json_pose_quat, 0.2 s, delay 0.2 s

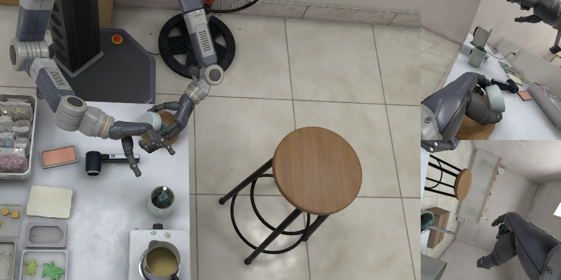R 607 -329 290, 94 -15 -31, 20 98 10, 59, tips 15 -4 124, 15 97 125, 6 43 74, -10 40 66, -22 39 60. L 465 -173 55, -53 -77 -37, -81 59 -6, 62, tips 16 -10 125, 21 -87 125, 4 -87 125, -12 -81 122, -28 -83 109. Camera 873 -707 1560, -15 38 -91, 72 68 16
{"right": {"position": [0.607, -0.329, 0.290], "rotation": [0.586, 0.110, 0.803, -0.016], "gripper": 0.059, "thumb": [0.015, -0.004, 0.124], "index": [0.015, 0.097, 0.125], "middle": [0.006, 0.043, 0.074], "ring": [-0.010, 0.040, 0.066], "little": [-0.022, 0.039, 0.060]}, "left": {"position": [0.465, -0.173, 0.055], "rotation": [0.489, 0.360, -0.744, 0.278], "gripper": 0.062, "thumb": [0.016, -0.010, 0.125], "index": [0.021, -0.087, 0.125], "middle": [0.004, -0.087, 0.125], "ring": [-0.012, -0.081, 0.122], "little": [-0.028, -0.083, 0.109]}}

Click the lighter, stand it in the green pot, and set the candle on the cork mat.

{"right": {"position": [0.606, -0.329, 0.290], "thumb": [0.016, -0.004, 0.124], "little": [-0.021, 0.039, 0.060]}, "left": {"position": [0.462, -0.177, 0.075], "rotation": [0.445, 0.372, -0.773, 0.257], "gripper": 0.047, "thumb": [0.018, -0.033, 0.122], "index": [0.021, -0.073, 0.125], "middle": [0.004, -0.077, 0.124]}}
